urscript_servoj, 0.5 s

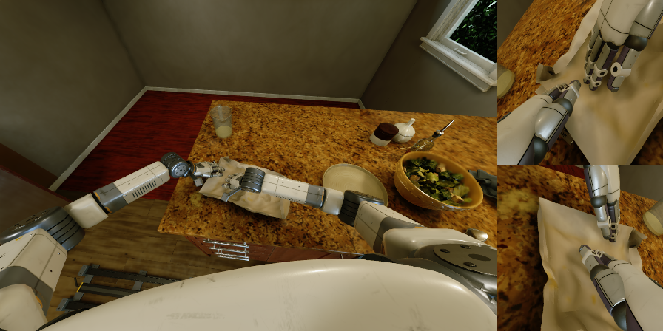R joints 35 26 -68 101 23 -69 42, 465 -26 925, -13 -6 -99, 89 43 -14, 30, tips 56 104 74, 26 143 97, 4 154 101, -18 145 97, -40 123 85. L joints 49 37 -74 87 58 -49 1, 545 117 935, -8 9 -99, -66 74 13, 30, tips 55 -104 74, 28 -143 97, 4 -153 102, -18 -145 97, -40 -123 85. Torso joints 895. Base. Head -9 53. Camera 122 -12 1598, 59 -10 -80, -16 -99 0
servoj([0.6082, 0.4490, -1.1916, 1.7583, 0.3981, -1.2065, 0.7328]) # right
rq_move(176) # right
set_thumb([0.056, 0.104, 0.074]) # right
set_index([0.026, 0.143, 0.097]) # right
set_middle([0.004, 0.154, 0.101]) # right
set_ring([-0.018, 0.145, 0.097]) # right
set_little([-0.040, 0.123, 0.085]) # right
servoj([0.8600, 0.6391, -1.2972, 1.5261, 1.0080, -0.8569, 0.0176]) # left
rq_move(176) # left
set_thumb([0.055, -0.104, 0.074]) # left
set_index([0.028, -0.143, 0.097]) # left
set_middle([0.004, -0.153, 0.102]) # left
set_ring([-0.018, -0.145, 0.097]) # left
set_little([-0.040, -0.123, 0.085]) # left
set_torso([0.895])
set_base([0.000, 0.000, 0.0000])
set_head([-0.1587, 0.9261])

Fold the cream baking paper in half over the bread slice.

servoj([0.6143, 0.4434, -1.1921, 1.7438, 0.4237, -1.2196, 0.7228]) # right
rq_move(186) # right
set_middle([0.005, 0.146, 0.109]) # right
servoj([0.8935, 0.5604, -1.2968, 1.3942, 1.0421, -0.8497, -0.0219]) # left
set_index([0.027, -0.143, 0.097]) # left
set_ring([-0.018, -0.144, 0.098]) # left
set_little([-0.040, -0.123, 0.084]) # left
set_base([0.000, 0.000, 0.0004])
set_head([-0.1608, 0.9261])
